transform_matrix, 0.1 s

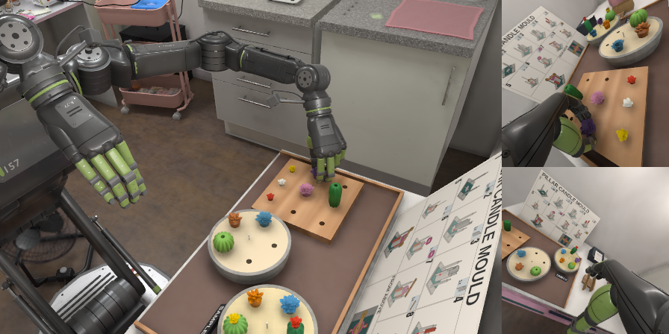R 427 -7 312, 0 0 -100, 100 0 0, 96, tips 15 -12 123, 21 106 124, 4 106 125, -13 107 122, -28 104 102. L 543 437 46, 0 -1 -100, -79 62 0, 32, tips 15 -22 124, 24 -69 125, 6 -69 125, -10 -40 66, -21 -39 59. Camera 903 -239 738, -49 57 -66, 79 61 -6
right matrix: 0.001 1.000 -0.002 0.427 1.000 -0.001 -0.001 -0.007 -0.001 -0.002 -1.000 0.312; gripper: 0.096; thumb: 0.015 -0.012 0.123; index: 0.021 0.106 0.124; middle: 0.004 0.106 0.125; ring: -0.013 0.107 0.122; little: -0.028 0.104 0.102
left matrix: -0.616 -0.788 0.000 0.543 -0.788 0.616 -0.007 0.437 0.006 -0.005 -1.000 0.046; gripper: 0.032; thumb: 0.015 -0.022 0.124; index: 0.024 -0.069 0.125; middle: 0.006 -0.069 0.125; ring: -0.010 -0.040 0.066; little: -0.021 -0.039 0.059

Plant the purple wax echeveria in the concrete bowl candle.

right matrix: 0.001 1.000 -0.001 0.427 1.000 -0.001 -0.001 -0.007 -0.001 -0.001 -1.000 0.312
left matrix: -0.616 -0.788 0.000 0.543 -0.788 0.616 -0.008 0.437 0.006 -0.005 -1.000 0.045; gripper: 0.015; thumb: 0.015 -0.031 0.122; index: 0.024 -0.064 0.124; middle: 0.006 -0.067 0.124; ring: -0.010 -0.040 0.063; little: -0.021 -0.039 0.056
